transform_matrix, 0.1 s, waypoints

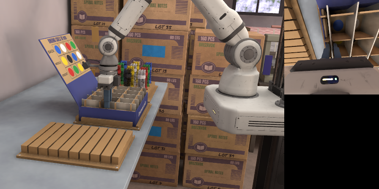R 564 46 73, 0 0 -100, -18 -98 0, 13. Base. Camera 458 1178 447, -2 -96 -28, -100 1 4
matrix: 0.984 -0.180 -0.003 0.564 -0.180 -0.984 0.002 0.046 -0.003 -0.001 -1.000 0.073; gripper: 0.013
base: 0.000 0.000 0.000

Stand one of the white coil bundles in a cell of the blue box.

matrix: 0.984 -0.181 -0.002 0.564 -0.181 -0.984 0.003 0.046 -0.003 -0.003 -1.000 0.093
base: 0.001 0.000 0.000
